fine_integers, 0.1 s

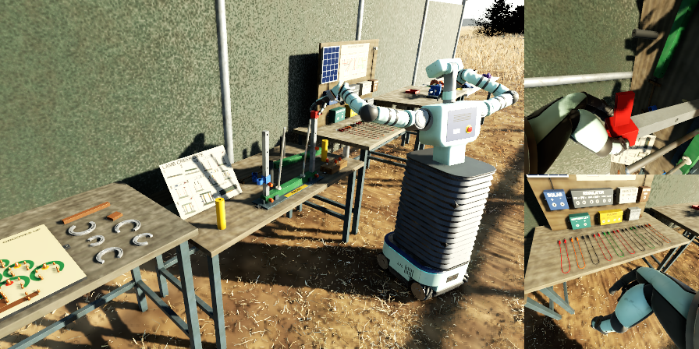R 371 -325 426, -3 62 -78, 88 -36 -32, 30, tips 13 10 105, 13 69 106, 5 36 62. L 413 650 426, -25 62 -74, -93 -36 1, 30, tips 13 -16 104, 20 -59 105, 5 -59 105. Base. Camera -1211 1681 883, 84 -35 -41, -39 -92 -2
37075,-32466,42649,-21567,-13003,-4174,2959,1300,1026,10469,1256,6864,10574,549,3626,6184,41304,64954,42579,-21531,14813,8351,3006,1295,-1617,10446,1978,-5885,10527,509,-5881,10523,0,0,0

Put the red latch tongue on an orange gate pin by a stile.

37066,-32476,42645,-21571,-13012,-4186,2974,1313,1016,10470,1258,6880,10575,550,3626,6194,41310,64949,41213,-21508,14748,8251,1514,1396,-3222,10129,1885,-5054,10326,485,-5176,10311,0,-8,0
